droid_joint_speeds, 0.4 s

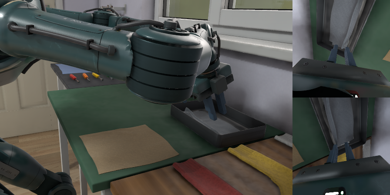R joints 78 46 -81 99 64 -77 -40, 557 -212 77, 40 1 -92, 92 7 40, 23. L joints 84 -1 -89 72 61 -84 -12, 549 -73 79, 41 3 -91, -91 -6 -41, 23. Torso joints 272. Base. Camera 130 -728 327, 37 87 -32, 92 -38 3

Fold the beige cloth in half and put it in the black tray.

[0.05, -0.01, 0.04, -0.02, 0.12, -0.10, -0.05, 0.79, 0.03, -0.01, 0.06, -0.02, 0.08, -0.07, -0.05, 0.79, 0.000, 0.000, 0.000, 0.000]
